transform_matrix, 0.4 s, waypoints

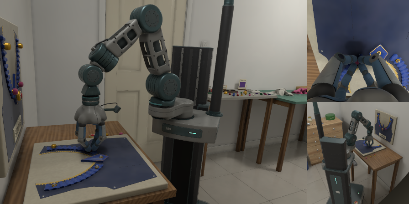R 454 -231 47, 0 0 -100, 100 -1 0, 11, tips 0 -16 157, 13 0 157, 0 14 157, -17 0 157. Base. Camera 1093 221 400, -92 -32 -22, -34 94 6
matrix: 0.014 1.000 -0.004 0.454 1.000 -0.014 0.004 -0.231 0.004 -0.004 -1.000 0.047; gripper: 0.011; thumb: 0.000 -0.016 0.157; index: 0.013 0.000 0.157; middle: 0.000 0.014 0.157; ring: -0.017 0.000 0.157
base: 0.000 0.000 0.000

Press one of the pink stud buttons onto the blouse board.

matrix: 0.012 1.000 -0.002 0.454 1.000 -0.012 0.002 -0.231 0.002 -0.002 -1.000 0.049; gripper: 0.007; thumb: 0.000 -0.015 0.156; index: 0.012 0.000 0.156; middle: 0.000 0.013 0.157; ring: -0.015 0.000 0.155
